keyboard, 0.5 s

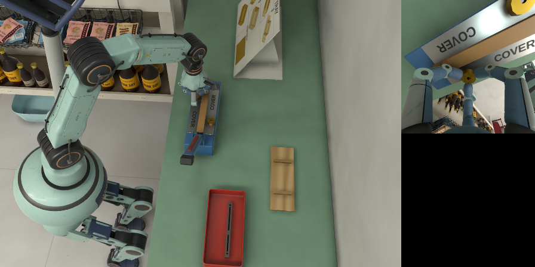R -64 1254 957, 0 100 -1, -90 0 -44, 25, tips 0 -20 132, 19 11 133, -18 10 132. Base. Camera 1334, -3 84 54, 100 4 0

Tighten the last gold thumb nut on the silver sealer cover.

> e39 x18 thumb 0 2 -2 index -6 -4 -5 middle 5 -3 -4
